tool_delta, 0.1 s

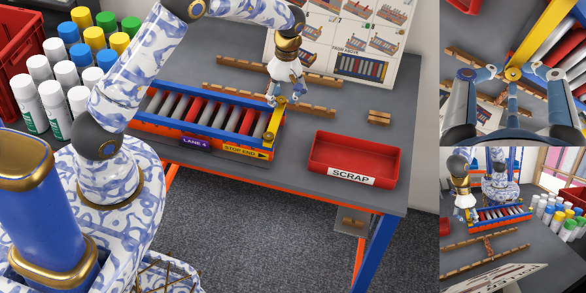R 164 972 1034, 0 100 -1, -97 0 24, 40, tips 0 -28 146, 24 13 147, -24 13 146. Base. Camera 1077, -1 75 66, 100 1 0

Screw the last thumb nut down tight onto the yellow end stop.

R500499501500500442500t500500500i499500500m500500500 B500500500
